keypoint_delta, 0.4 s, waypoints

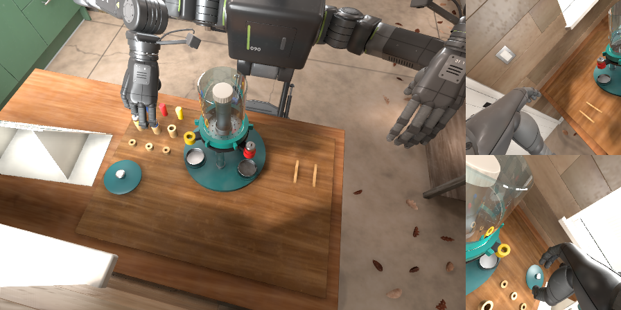R -200 520 379, -20 98 0, -2 -1 -100, 42, tips 15 18 124, 24 75 125, 6 75 125, -10 40 66, -22 39 60. L 357 423 311, 0 100 0, 49 0 87, 96, tips 15 22 118, 21 -116 118, 4 -116 119, -12 -117 115, -28 -113 96. Base. Camera 755, 1 89 45, 100 -1 0

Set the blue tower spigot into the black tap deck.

R462555583489500488513502499t501500499i500499500m500499500r500500500l500500500 L500500500499500500500500500t500500500m500500500r500501501l500500500
